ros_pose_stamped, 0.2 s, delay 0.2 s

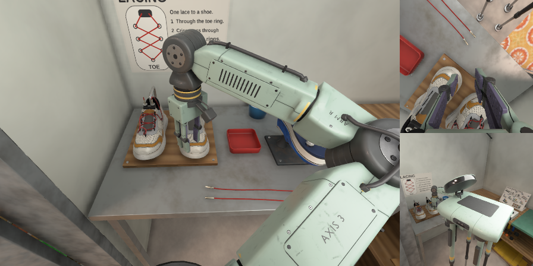R 602 -108 161, 1 -1 -100, -43 90 -1, 36. Base. Head -17 41. Camera 236 -25 517, 72 -22 -66, -29 -96 0
pose: {position: {x: 0.6025, y: -0.1081, z: 0.1612}, orientation: {x: -0.223, y: 0.975, z: -0.004, w: 0.005}}
gripper: {position: 0.0361}
base: {forward: 0.0000, left: 0.0000, turn_left: 0.000}
head: {pan: -0.299, tilt: 0.722}

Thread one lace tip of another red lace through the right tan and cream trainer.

pose: {position: {x: 0.5389, y: -0.1423, z: 0.0824}, orientation: {x: -0.484, y: 0.875, z: 0.002, w: -0.001}}
base: {forward: -0.0001, left: 0.0000, turn_left: 0.000}
